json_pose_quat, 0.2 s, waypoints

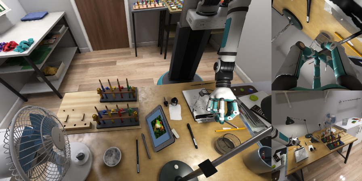R 828 -121 110, 80 -13 -58, 24 97 11, 6, tips 0 -7 131, 27 -5 148, 6 12 134, -7 12 134, -30 -5 149. Base. Camera 1112 -471 668, -65 -7 -76, -2 100 -7
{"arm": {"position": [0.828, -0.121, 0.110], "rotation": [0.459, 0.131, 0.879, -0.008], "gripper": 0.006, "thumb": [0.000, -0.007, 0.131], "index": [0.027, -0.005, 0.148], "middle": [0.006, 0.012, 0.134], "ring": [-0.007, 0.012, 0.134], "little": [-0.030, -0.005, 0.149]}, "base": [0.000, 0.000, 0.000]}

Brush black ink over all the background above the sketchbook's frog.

{"arm": {"position": [0.827, -0.096, 0.110], "rotation": [0.462, 0.116, 0.879, 0.001], "gripper": 0.000, "thumb": [0.000, -0.006, 0.131], "index": [0.026, 0.001, 0.147], "middle": [0.004, 0.006, 0.131], "ring": [-0.004, 0.007, 0.130], "little": [-0.026, 0.001, 0.147]}}
